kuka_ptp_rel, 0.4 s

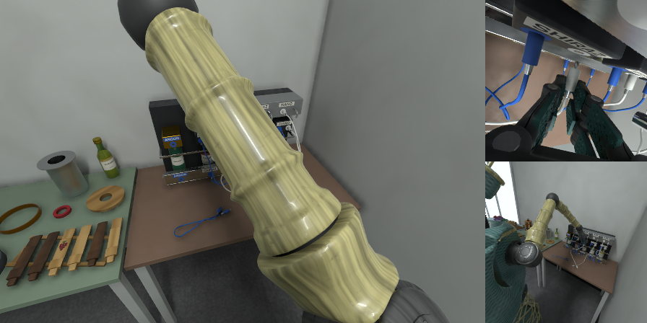R joints 127 -1 -36 92 2 -33 0, 744 -627 239, -5 -47 -88, -39 -81 45, 13. Torso joints 639. Base. Head -42 37. Camera 115 -59 762, 59 -53 -60, -67 -74 0

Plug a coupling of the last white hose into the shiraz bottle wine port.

PTP_REL {A1 0.02, A2 0.06, A3 0.17, A4 -0.54, A5 -0.15, A6 -0.29, A7 -0.26}
GRIP(0.0)
